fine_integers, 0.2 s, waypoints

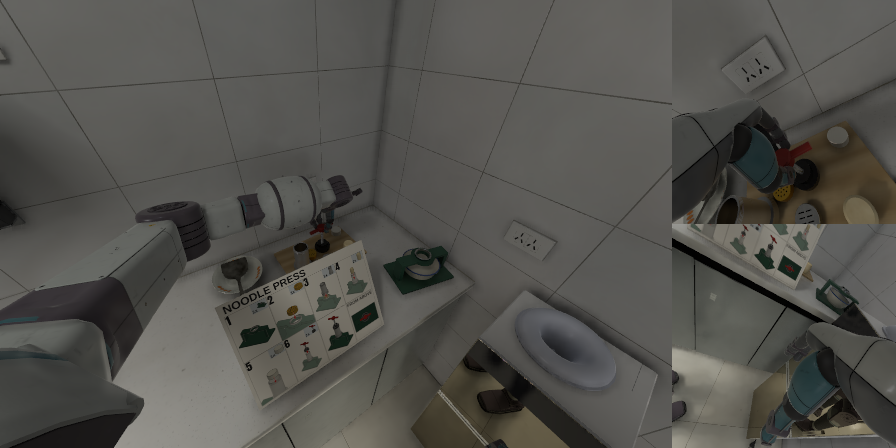R 245 -300 25, -1 0 -100, 82 58 -1, 119, tips 21 -14 152, 30 130 154, 6 130 154. L 819 320 137, 0 0 -100, -51 -86 0, 29, tips 22 -33 153, 30 -81 154, 6 -82 154. Base. Head 18 38. Camera 110 27 754, 74 25 -62, 31 -95 0
24462,-29973,2549,-14398,-27892,109,11900,2130,-1363,15190,2992,12964,15358,575,13031,15450,81852,31972,13685,-30235,8374,8,2890,2151,-3253,15269,3038,-8125,15430,568,-8242,15407,0,0,0,3188,6703

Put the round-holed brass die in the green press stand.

24423,-29956,2516,-14399,-27892,109,11900,2124,-1353,15192,2996,12954,15362,572,13023,15453,82169,31654,14185,-29577,10463,4,1388,2351,-5053,14869,2988,-6977,15076,568,-7642,15207,0,2,-2,3183,6702
